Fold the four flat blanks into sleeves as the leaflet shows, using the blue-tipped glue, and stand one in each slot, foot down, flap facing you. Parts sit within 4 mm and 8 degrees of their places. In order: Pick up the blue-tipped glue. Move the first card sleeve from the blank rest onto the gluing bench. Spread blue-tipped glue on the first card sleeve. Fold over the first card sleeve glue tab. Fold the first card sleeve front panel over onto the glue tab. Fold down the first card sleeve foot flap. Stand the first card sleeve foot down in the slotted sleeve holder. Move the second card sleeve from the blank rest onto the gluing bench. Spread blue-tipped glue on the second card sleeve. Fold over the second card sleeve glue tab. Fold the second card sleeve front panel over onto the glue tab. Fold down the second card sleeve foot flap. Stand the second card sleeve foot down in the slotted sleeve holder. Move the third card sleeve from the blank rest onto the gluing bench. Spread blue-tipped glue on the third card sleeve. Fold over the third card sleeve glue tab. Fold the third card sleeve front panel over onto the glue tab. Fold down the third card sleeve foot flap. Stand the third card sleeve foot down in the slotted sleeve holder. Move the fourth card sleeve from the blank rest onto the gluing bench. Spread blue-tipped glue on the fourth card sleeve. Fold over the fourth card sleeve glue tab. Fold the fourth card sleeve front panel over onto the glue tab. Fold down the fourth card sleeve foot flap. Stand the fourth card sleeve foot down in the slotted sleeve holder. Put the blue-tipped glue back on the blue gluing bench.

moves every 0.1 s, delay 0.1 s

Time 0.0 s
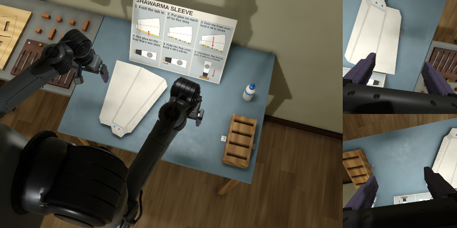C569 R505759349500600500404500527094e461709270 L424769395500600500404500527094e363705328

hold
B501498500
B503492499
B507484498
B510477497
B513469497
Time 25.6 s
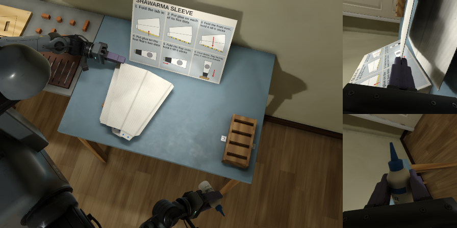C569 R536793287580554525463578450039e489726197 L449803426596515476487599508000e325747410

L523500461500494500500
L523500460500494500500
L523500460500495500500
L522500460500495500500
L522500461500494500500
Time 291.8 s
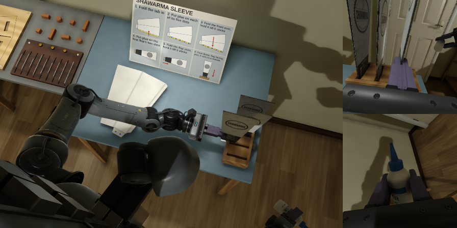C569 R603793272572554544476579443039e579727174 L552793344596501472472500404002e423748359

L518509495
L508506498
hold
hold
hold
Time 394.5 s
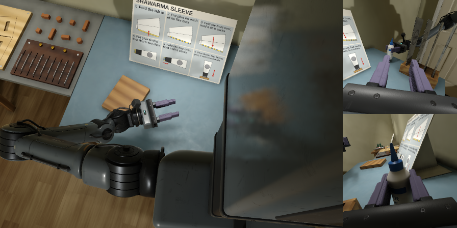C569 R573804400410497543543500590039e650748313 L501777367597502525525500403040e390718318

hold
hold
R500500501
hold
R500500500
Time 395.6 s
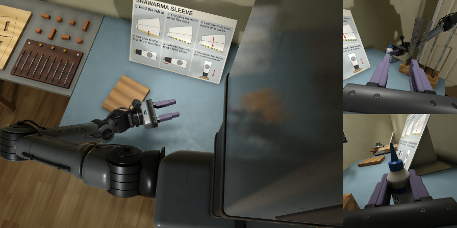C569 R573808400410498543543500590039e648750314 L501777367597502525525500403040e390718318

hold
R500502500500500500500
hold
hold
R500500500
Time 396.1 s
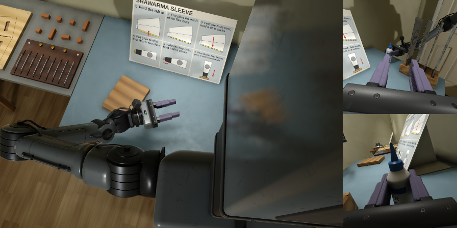C569 R573808400410497543543500590039e648750314 L501777367597502525525500403040e390718318

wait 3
R500500500500500500540
R500500500500500500540
R500500500500500500540
R500500500500500500540
R500500500500500500535
hold
hold
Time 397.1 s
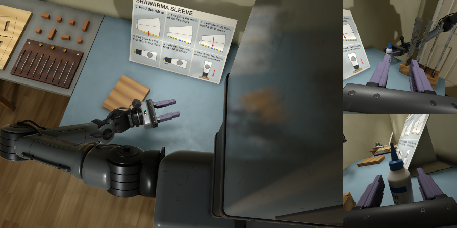C569 R573808400410498543543500590080e648750314 L501777367597502525525500403040e390718318

hold
hold
R506501496
R515501492
R522500489
R524498488
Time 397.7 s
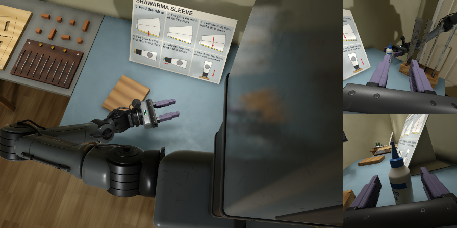C569 R577808398410498543543500590080e651749311 L501777367597502525525500403040e390718318

R525492488
R525485488
R528478487
R529472486
R520479490
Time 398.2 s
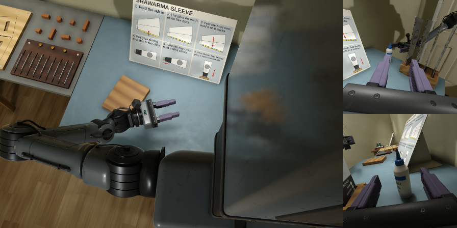C569 R590802392410498544544500590080e658742305 L501777367597502525525500403040e390718318

R507492496
R499499500
hold
hold
hold
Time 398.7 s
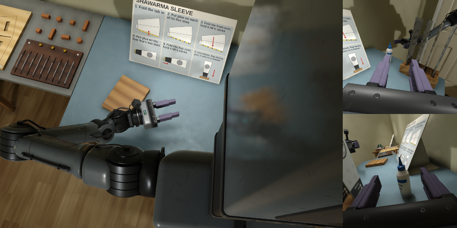C569 R595796389410498543543500590080e662737301 L501777367597502525525500403040e390718318

R501500500
R501501500
hold
hold
hold
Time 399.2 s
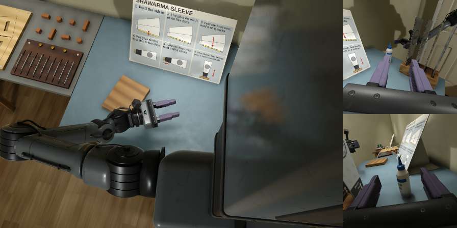C569 R596797389410497543543500590080e662738301 L501777367597502525525500403040e390718318

hold
hold
hold
hold
hold
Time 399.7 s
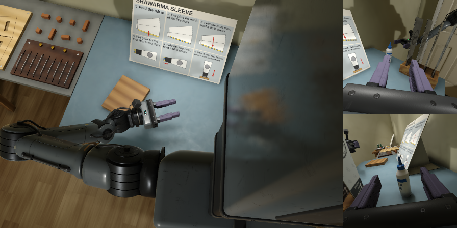C569 R596797389410498543543500590080e662738301 L501777367597502525525500403040e390718318

hold
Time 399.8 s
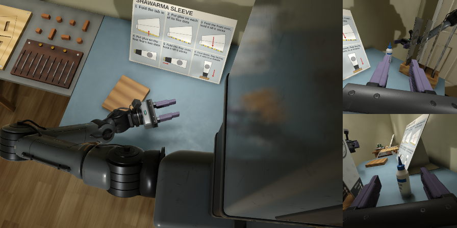C569 R596797389410498543543500590080e662738301 L501777367597502525525500403040e390718318

hold
hold
hold
hold
hold
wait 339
done
